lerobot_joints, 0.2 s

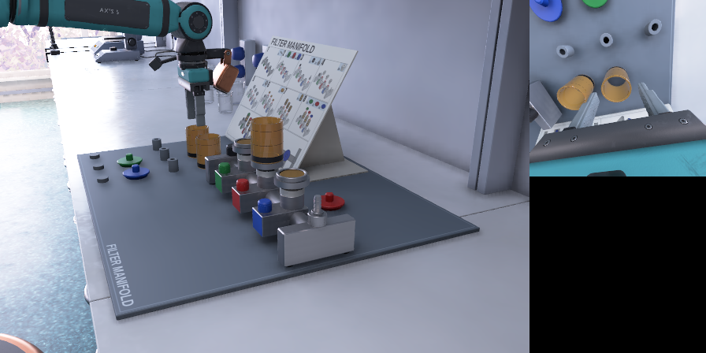R joints -13 5 94 0 81 12, 695 150 103, 0 0 -100, -2 100 0, 70. Base. Camera 410 -1029 391, 34 87 -35, 93 -37 -2
{"j1.pos": -13.4, "j2.pos": 5.2, "j3.pos": 93.5, "j4.pos": 0.0, "j5.pos": 81.0, "j6.pos": 12.1, "grip.pos": 64, "forward.pos": 0.0, "left.pos": 0.0, "turn_left.pos": 0.0}

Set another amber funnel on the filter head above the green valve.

{"j1.pos": -13.1, "j2.pos": 5.5, "j3.pos": 95.9, "j4.pos": 0.0, "j5.pos": 78.3, "j6.pos": 11.8, "grip.pos": 64, "forward.pos": 0.0, "left.pos": 0.0, "turn_left.pos": 0.0}
